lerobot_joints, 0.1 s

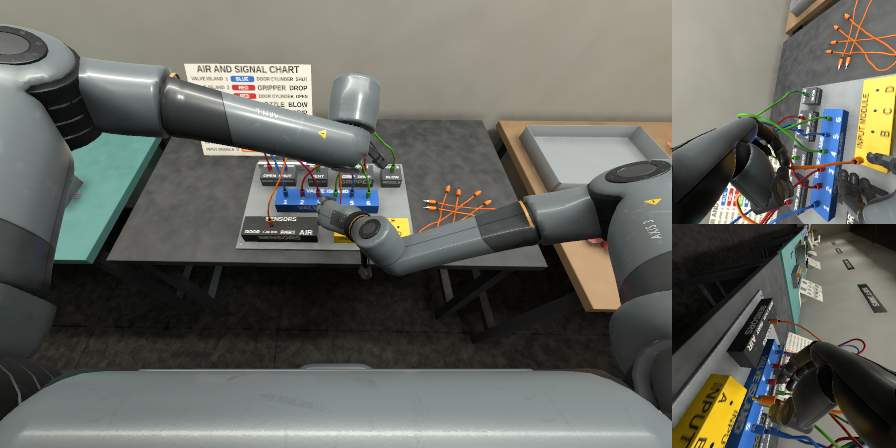R joints 64 50 -108 113 -21 -48 55, 513 -8 148, 70 -17 -70, 29 96 6, 28, tips 17 24 124, 26 69 124, 6 69 125, -15 69 121. L joints 92 40 -94 108 54 -74 55, 575 -3 285, 9 46 -88, -84 51 18, 0, tips 18 -38 108, 24 -52 109, 6 -45 63, -14 -43 56. Torso joints 773. Base. Head 0 57. Camera 120 0 714, 54 0 -84, 0 -100 0
{"right_j1.pos": 64.5, "right_j2.pos": 49.9, "right_j3.pos": -107.9, "right_j4.pos": 113.2, "right_j5.pos": -21.1, "right_j6.pos": -48.2, "right_j7.pos": 54.8, "right_grip.pos": 29, "right_thumb_x.pos": 17.1, "right_thumb_y.pos": 24.3, "right_thumb_z.pos": 123.5, "right_index_x.pos": 25.6, "right_index_y.pos": 69.2, "right_index_z.pos": 124.4, "right_middle_x.pos": 5.6, "right_middle_y.pos": 69.0, "right_middle_z.pos": 124.6, "right_ring_x.pos": -14.6, "right_ring_y.pos": 69.4, "right_ring_z.pos": 120.8, "left_j1.pos": 91.5, "left_j2.pos": 40.1, "left_j3.pos": -93.9, "left_j4.pos": 107.9, "left_j5.pos": 54.4, "left_j6.pos": -73.9, "left_j7.pos": 55.0, "left_grip.pos": 0, "left_thumb_x.pos": 17.7, "left_thumb_y.pos": -38.1, "left_thumb_z.pos": 107.8, "left_index_x.pos": 24.4, "left_index_y.pos": -52.0, "left_index_z.pos": 109.0, "left_middle_x.pos": 5.6, "left_middle_y.pos": -45.0, "left_middle_z.pos": 63.0, "left_ring_x.pos": -13.5, "left_ring_y.pos": -42.6, "left_ring_z.pos": 56.2, "t1.pos": 773.0, "forward.pos": 0.0, "left.pos": 0.0, "turn_left.pos": 0.0, "pan.pos": 0.0, "tilt.pos": 57.3}

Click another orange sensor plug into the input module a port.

{"right_j1.pos": 64.5, "right_j2.pos": 49.8, "right_j3.pos": -107.9, "right_j4.pos": 113.2, "right_j5.pos": -21.1, "right_j6.pos": -48.2, "right_j7.pos": 54.8, "right_grip.pos": 29, "right_thumb_x.pos": 17.1, "right_thumb_y.pos": 24.1, "right_thumb_z.pos": 123.3, "right_index_x.pos": 26.0, "right_index_y.pos": 69.2, "right_index_z.pos": 124.4, "right_middle_x.pos": 5.6, "right_middle_y.pos": 69.1, "right_middle_z.pos": 124.8, "right_ring_x.pos": -14.8, "right_ring_y.pos": 69.4, "right_ring_z.pos": 120.8, "left_j1.pos": 91.5, "left_j2.pos": 40.1, "left_j3.pos": -93.9, "left_j4.pos": 107.9, "left_j5.pos": 54.5, "left_j6.pos": -73.9, "left_j7.pos": 55.0, "left_grip.pos": 1, "left_thumb_x.pos": 17.7, "left_thumb_y.pos": -44.3, "left_thumb_z.pos": 105.0, "left_index_x.pos": 23.6, "left_index_y.pos": -47.0, "left_index_z.pos": 105.8, "left_middle_x.pos": 5.6, "left_middle_y.pos": -45.1, "left_middle_z.pos": 62.9, "left_ring_x.pos": -13.4, "left_ring_y.pos": -42.6, "left_ring_z.pos": 56.2, "t1.pos": 773.0, "forward.pos": 0.0, "left.pos": 0.0, "turn_left.pos": 0.0, "pan.pos": 0.0, "tilt.pos": 57.2}
